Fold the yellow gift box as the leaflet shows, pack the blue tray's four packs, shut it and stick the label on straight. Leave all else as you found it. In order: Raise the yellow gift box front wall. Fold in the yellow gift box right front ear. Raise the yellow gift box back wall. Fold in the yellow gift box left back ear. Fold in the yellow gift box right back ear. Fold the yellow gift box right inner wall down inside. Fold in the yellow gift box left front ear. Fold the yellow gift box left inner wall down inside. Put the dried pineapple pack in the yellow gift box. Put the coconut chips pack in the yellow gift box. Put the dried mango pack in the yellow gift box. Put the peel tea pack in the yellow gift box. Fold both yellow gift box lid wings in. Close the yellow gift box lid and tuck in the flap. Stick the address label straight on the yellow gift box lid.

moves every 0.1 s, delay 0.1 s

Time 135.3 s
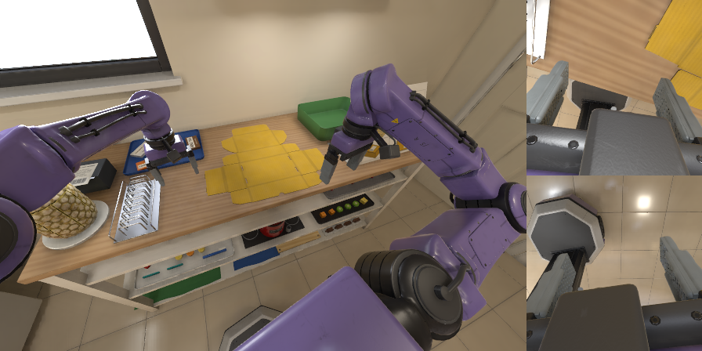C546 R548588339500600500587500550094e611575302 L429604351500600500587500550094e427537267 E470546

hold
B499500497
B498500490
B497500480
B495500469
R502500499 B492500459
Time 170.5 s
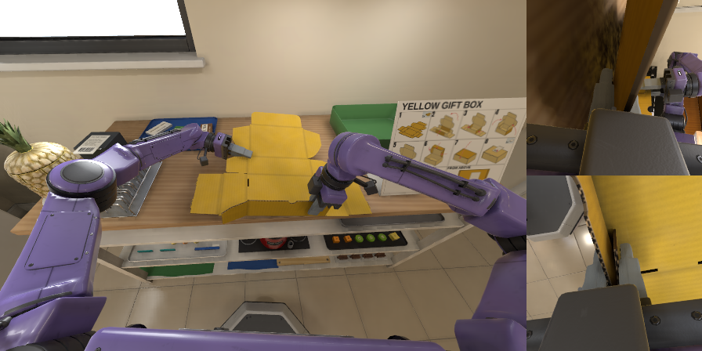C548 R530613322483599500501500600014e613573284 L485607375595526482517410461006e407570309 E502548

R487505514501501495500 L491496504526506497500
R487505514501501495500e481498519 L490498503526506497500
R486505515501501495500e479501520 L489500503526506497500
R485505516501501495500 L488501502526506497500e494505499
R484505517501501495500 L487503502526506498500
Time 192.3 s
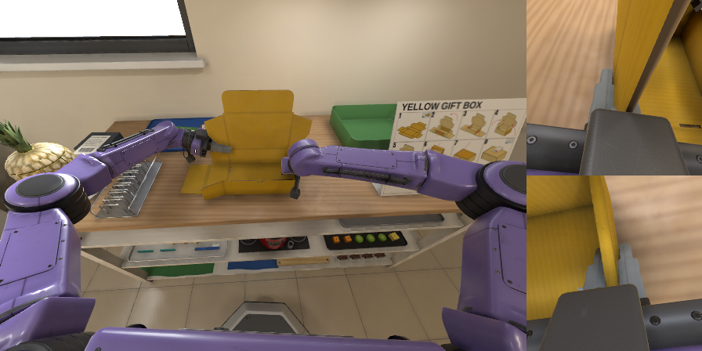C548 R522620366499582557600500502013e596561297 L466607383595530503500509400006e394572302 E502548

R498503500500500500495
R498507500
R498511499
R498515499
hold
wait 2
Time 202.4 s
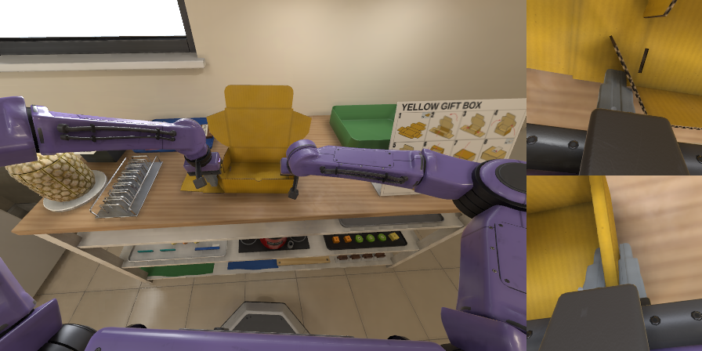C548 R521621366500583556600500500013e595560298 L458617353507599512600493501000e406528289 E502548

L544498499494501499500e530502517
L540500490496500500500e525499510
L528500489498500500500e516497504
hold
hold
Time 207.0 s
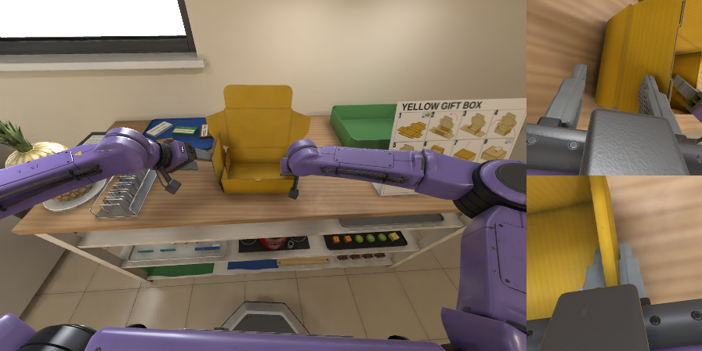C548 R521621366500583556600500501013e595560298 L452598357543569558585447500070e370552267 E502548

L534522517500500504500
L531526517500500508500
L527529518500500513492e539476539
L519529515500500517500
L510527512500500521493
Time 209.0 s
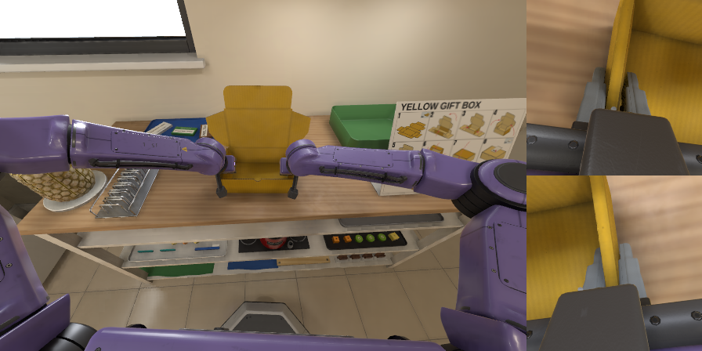C548 R521621367500583556600500500013e594560298 L463618367503581558600497499019e402533292 E502548

L495506502499499503491
hold
hold
L497506502
hold
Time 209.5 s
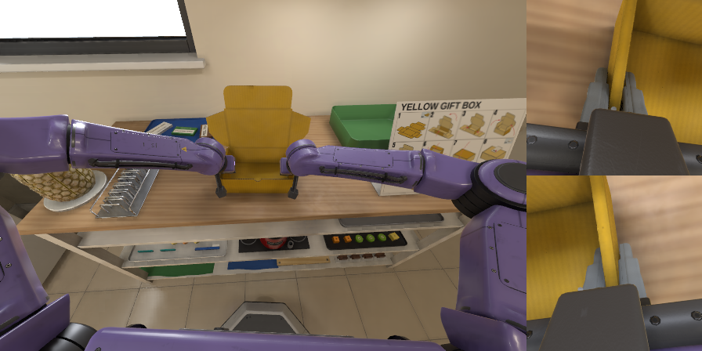C547 R521621367500583556600500500013e594561298 L463618367503581558600497500016e402533292 E502548

hold
hold
hold
hold
hold
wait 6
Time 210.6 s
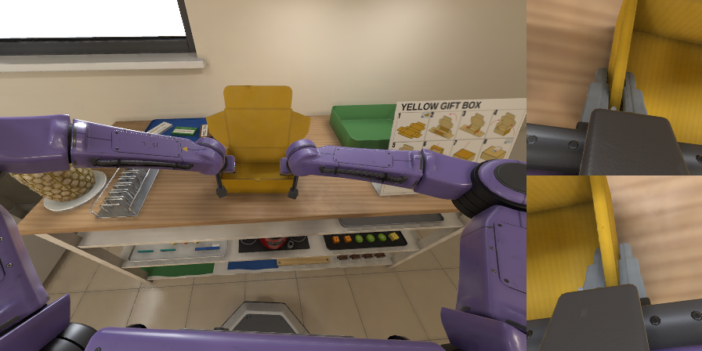C547 R521621367500583556600500500013e594561298 L463618367502581558600498500015e403533292 E502548

hold
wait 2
L497510502
L497513502
L497517502
L497521502
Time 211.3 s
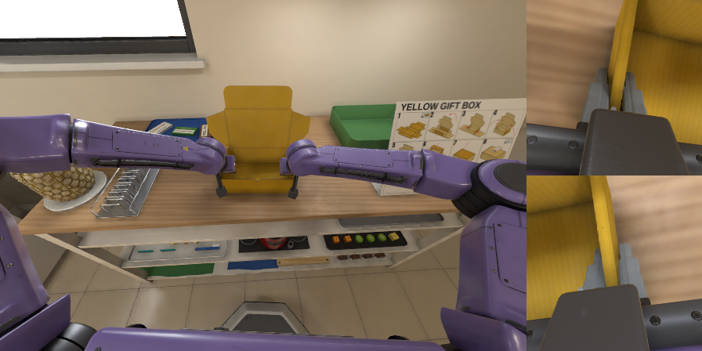C547 R521621367500583556600500500013e594561299 L463618367502581558600498500015e403533292 E502548

L497522502
hold
hold
L497520502498500502514
L497517502498500502505
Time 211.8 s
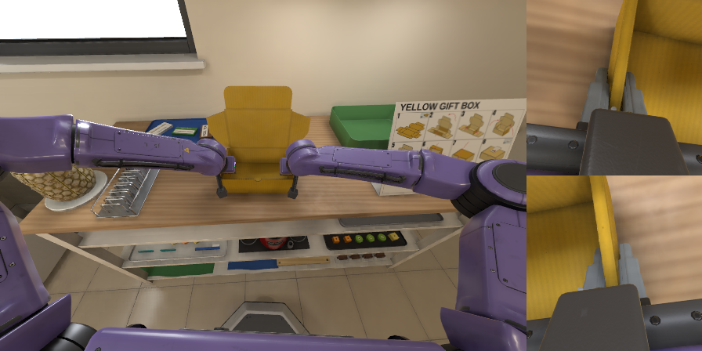C547 R521621367500583556600500500013e594561299 L463618368502581559600498500015e403533293 E502548

R500505501 L498506504
L497503504
L497503504501499501500
hold
hold
R500505501
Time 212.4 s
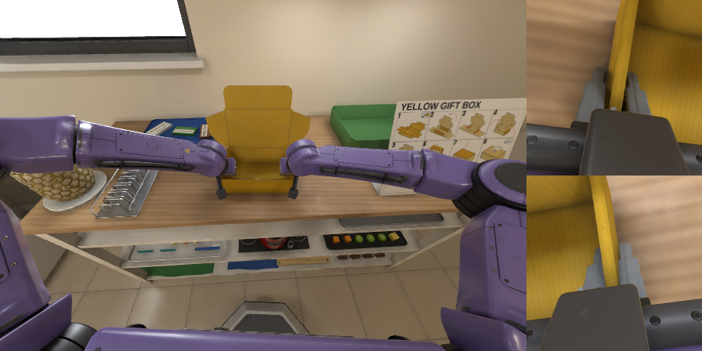C547 R521621367500583556600500500013e594560298 L463621366502582557600499499022e404533292 E502548

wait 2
L497501505
L498499505
L498498505
L498498504501499501496
L498498503
L498497503
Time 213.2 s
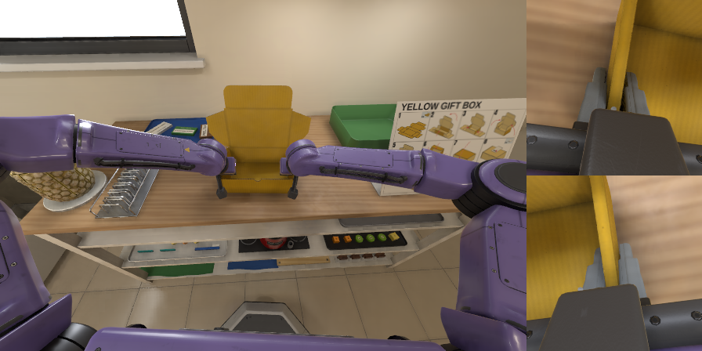C548 R521621366500583556600500500013e594560298 L463620367501583556600499499018e404533292 E502548

hold
L498498503
hold
L498499503502499500493
hold
hold
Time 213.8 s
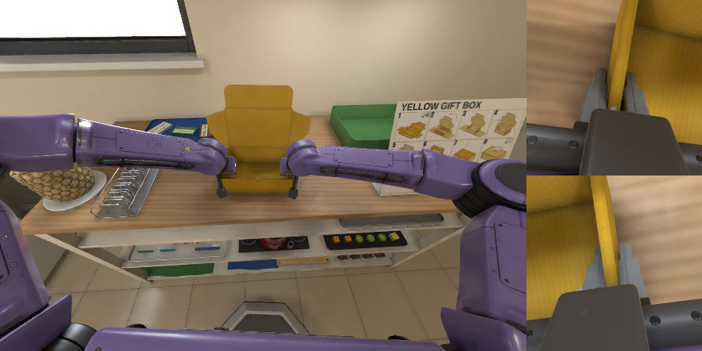C548 R521621366500583556600500500013e595560298 L463620367501582557600499500016e404533292 E502548

L499499502501500501500
hold
L499499502501500501492
L499500502501500500492
hold
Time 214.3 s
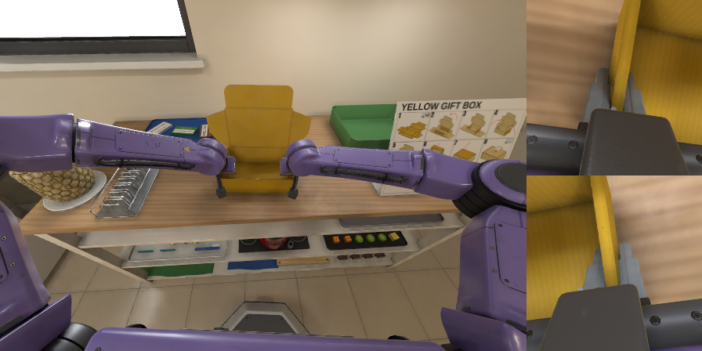C548 R521621366500583556600500500013e595560298 L462620367501582557600500499013e404533292 E502548

hold
hold
L500503502e498503502
L500506502e499505503
L500510502e500506505
L500513502501499500500
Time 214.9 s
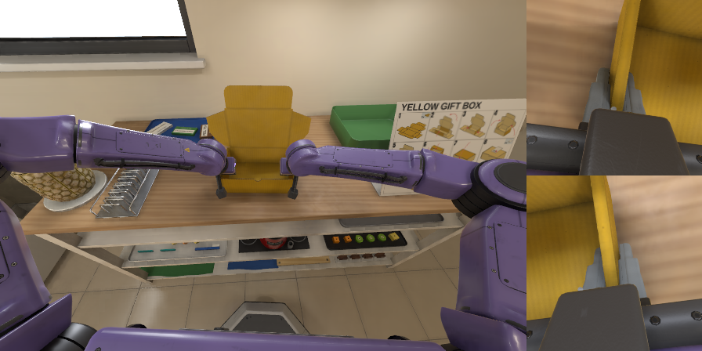C547 R521621367500583556600500500013e594560298 L462620367501582557600500499013e404533293 E502548

L500514502
hold
hold
L499513502501499499514
L499510502501499499508
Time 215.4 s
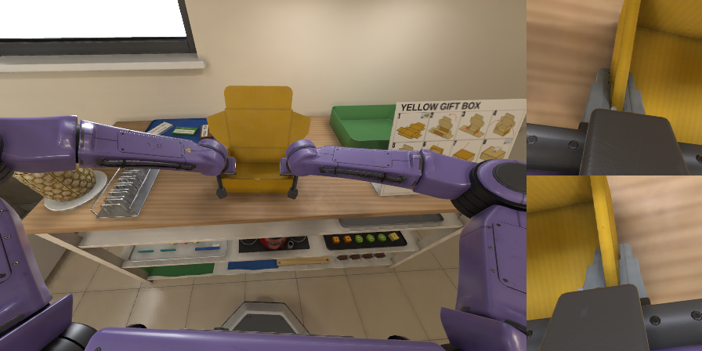C547 R521621367500583556600500500013e594561299 L463621367501582557600500499027e404534293 E502548

L499503503
L499502503
hold
hold
hold
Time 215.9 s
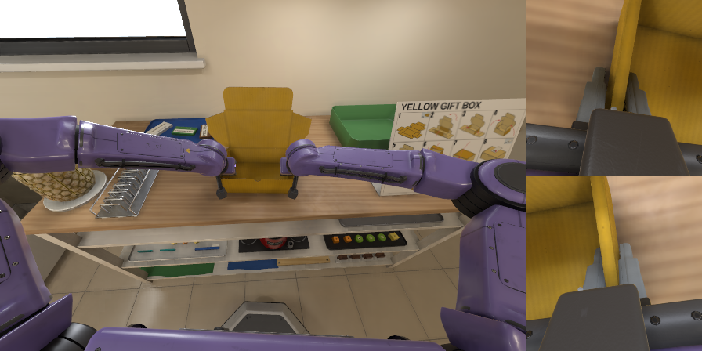C548 R521621367500583556600500500013e594560298 L462621367501582557600499500021e404534293 E502548

hold
hold
R500497497502499500500 L500492494
R500487492502500500515e504495496 L500479486500500500506
R500471481501500500513e508487491 L500463475
R500457469e511479486 L500453465
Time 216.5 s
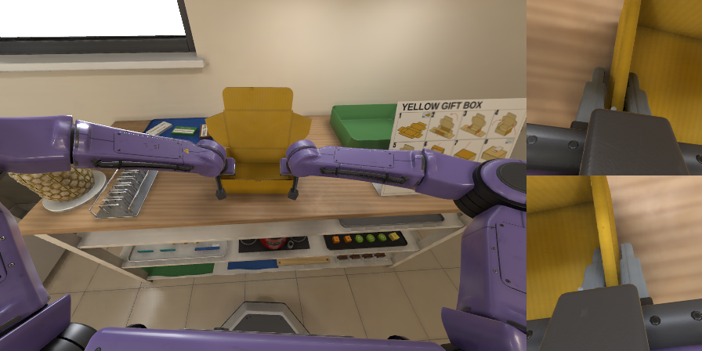C548 R521619364500582557600500500028e596559296 L462617364501582557600499500027e402530287 E502548

R504451461499500500500e515475481 L496453457498500500500
R509454456497501500506e518475477 L492459453494501501509
R521466453492501500500e525481472 L486470449489501501500e471496462
R531477450488501500509e531489467 L482479445484502501511e465508467
R539485448486501500500e535495463 L479484441481502500500e458523474
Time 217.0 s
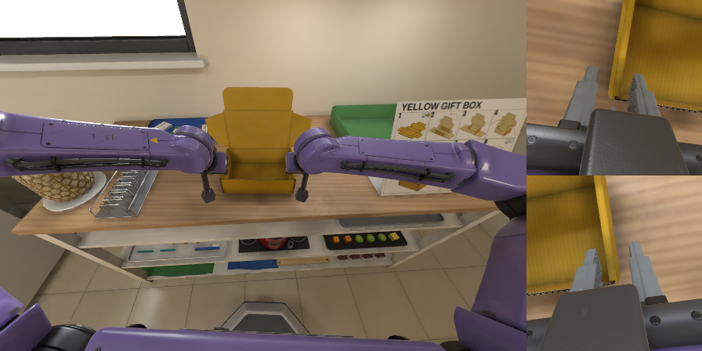C548 R525602349500584553600500499041e604550286 L459601347501586552600500499046e391526273 E502548

R542488447485502500509e535500460 L478486441480502500512e457533480
R543489447484502500500e533503459 L479488445482502500500e462536485
R542490448484502500516e531506458 L481490452484502501508e470533488
R540490451484502500500e527508460 L487493468489501501500e482522493
R535492457486501500500 L493496483
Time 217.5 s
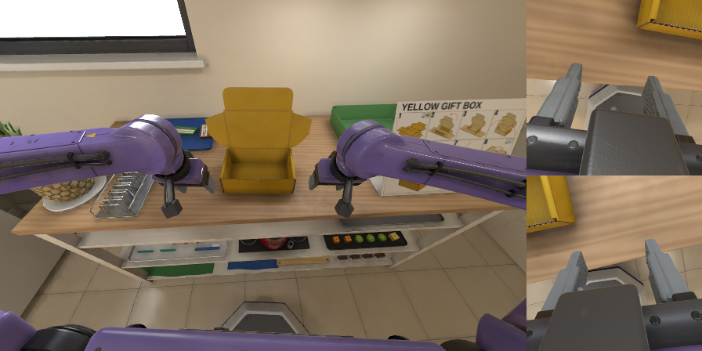C548 R542596327500593536600501497066e618552269 L451595325502595530600499496067e377539266 E502548

R524495471
hold
R504500494497500499500 L499501499499500500500
L499501500
hold
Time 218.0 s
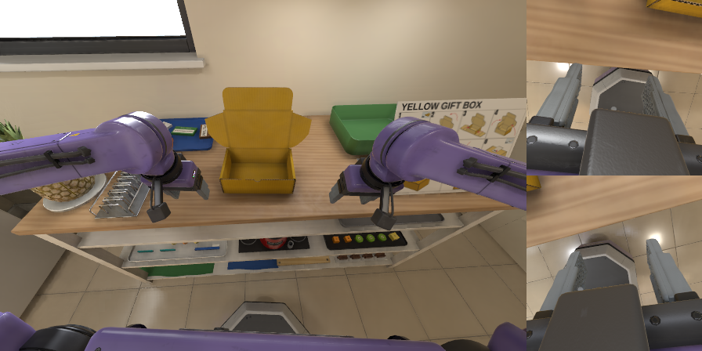C548 R549595318501596526600500497066e621554263 L449595322502596526600499496067e376540266 E502548

hold
B500500503
B500500511
B500500523
R499500501 B500500536
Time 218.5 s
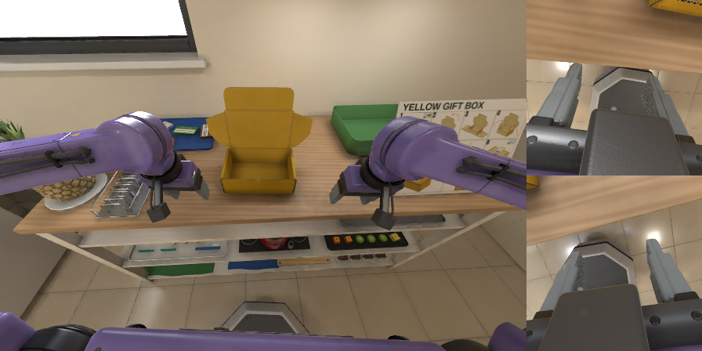C548 R549595318501597526600500497066e621554265 L449595322501597526600499496067e375540264 E502548

L499500499 B500500547
L499500499 B500500556
R499500500 B500500564
L499500500 B500500571
L499500500 B500500576
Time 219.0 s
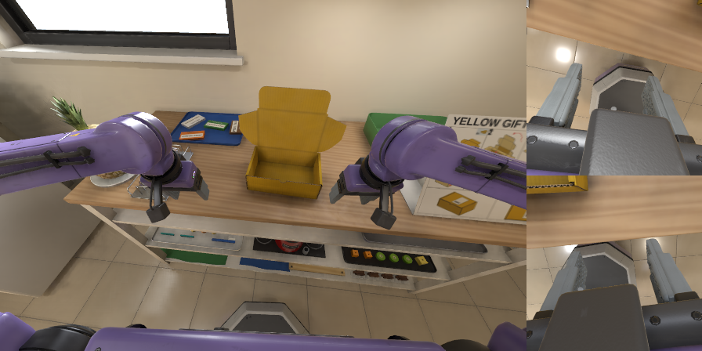C548 R549595318501597526600500497066e620553267 L449595322502597526600499496067e374540262 E502548

R499500500 B500500579
B500500581
B500500580
B500500577
B500500572
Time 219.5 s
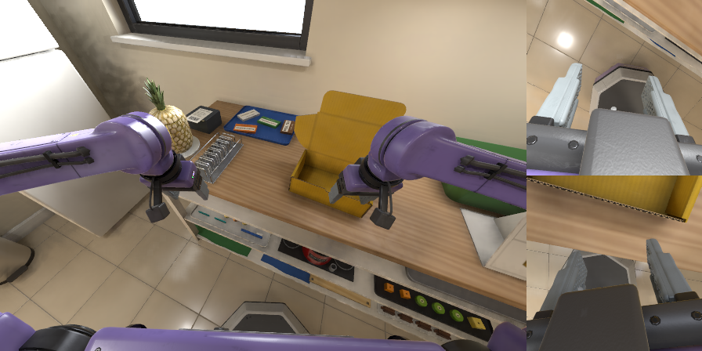C548 R549595318501597526600500497066e620553267 L449595322502597526600499496067e374540262 E502548

B500500565
B500500557
B500500548
B500500537
R501500499 B500500525
